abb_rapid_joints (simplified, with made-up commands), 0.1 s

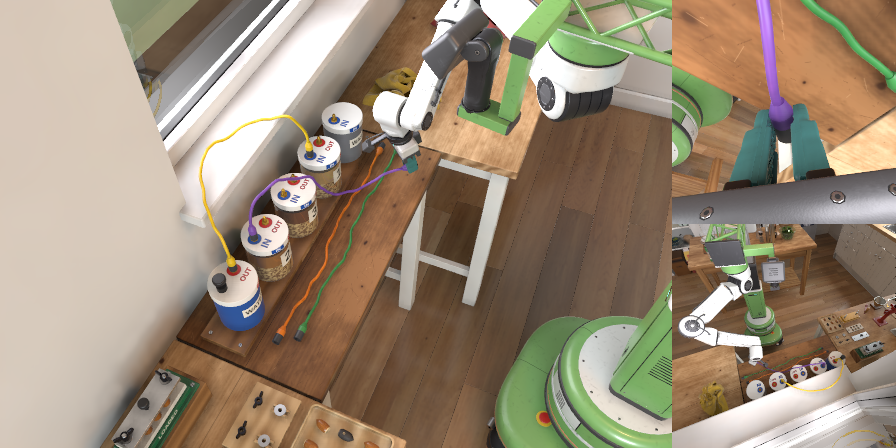R joints 40 96 -134 128 74 -66 -149, 679 -17 869, -14 -23 -96, 85 -52 0, 18. Torso joints 492. Base. Camera 136 978 2041, 39 -48 -78, -81 -59 -5
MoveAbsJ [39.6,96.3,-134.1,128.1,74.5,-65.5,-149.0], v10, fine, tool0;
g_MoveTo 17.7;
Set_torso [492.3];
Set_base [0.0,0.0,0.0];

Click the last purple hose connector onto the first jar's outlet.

MoveAbsJ [47.6,96.5,-132.1,136.0,68.0,-62.9,-137.5], v400, fine, tool0;
g_MoveTo 0.0;
Set_torso [486.8];
Set_base [0.1,0.1,0.0];
